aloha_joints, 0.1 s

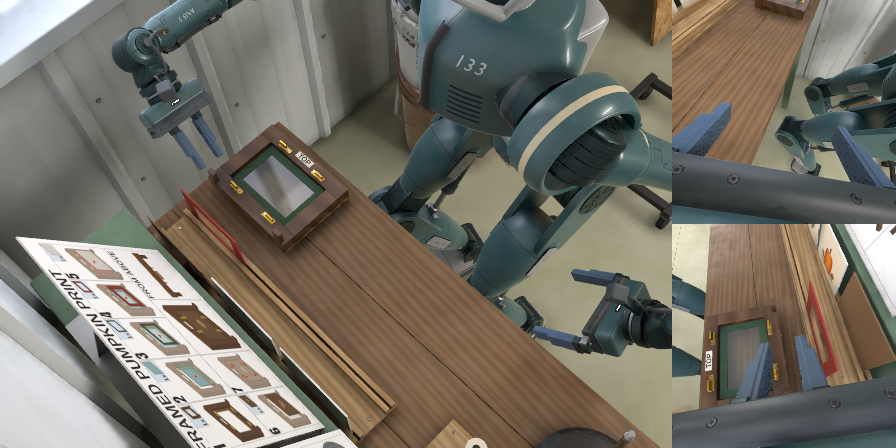R joints 56 45 -45 87 -72 88 -72, 487 -167 164, -12 72 -68, 97 24 9, 26. L joints -52 12 69 130 -67 105 -87, 124 343 106, 38 -74 -56, -91 -41 -7, 110. Torso joints 330. Base. Camera 574 649 1307, -16 -45 -88, -87 49 -9
[-0.915, 0.209, 1.201, 2.264, -1.177, 1.838, -1.527, 1.00, 0.978, 0.790, -0.784, 1.512, -1.248, 1.534, -1.253, 0.24, 0.330, 0.000, 0.000, 0.000]

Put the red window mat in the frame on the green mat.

[-0.915, 0.210, 1.200, 2.264, -1.177, 1.838, -1.527, 1.00, 0.980, 0.780, -0.787, 1.505, -1.254, 1.530, -1.254, 0.24, 0.330, 0.000, 0.000, 0.000]
